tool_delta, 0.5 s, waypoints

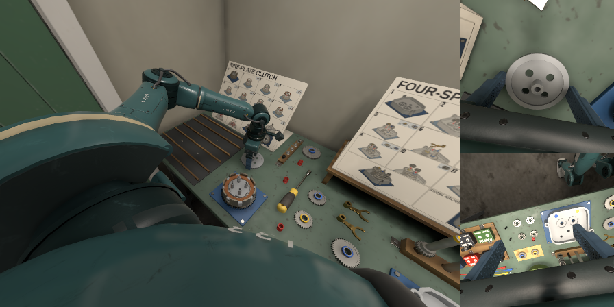R 438 146 -279, 0 100 0, -72 0 69, 110. L 95 489 442, 0 100 0, -40 0 -92, 97. Base. Head 44 46. Camera 498, 0 72 69, 100 0 0

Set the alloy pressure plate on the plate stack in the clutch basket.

L501517451500500500492
